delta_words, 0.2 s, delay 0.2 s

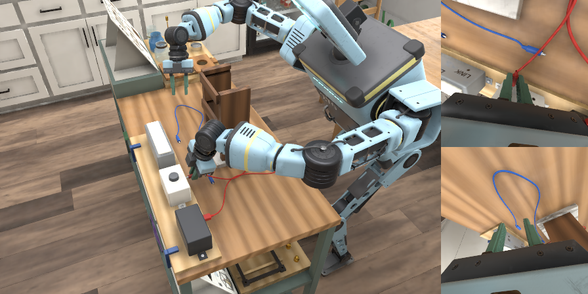R -175 791 1201, 1 91 -41, 100 -1 0, 38. L -104 861 824, -31 94 17, 37 28 -89, 11. Base. Camera 906, -1 67 74, 100 2 0

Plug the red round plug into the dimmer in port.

R right 0 L left 11 near 3 tipaway 0 close 11 B500500500
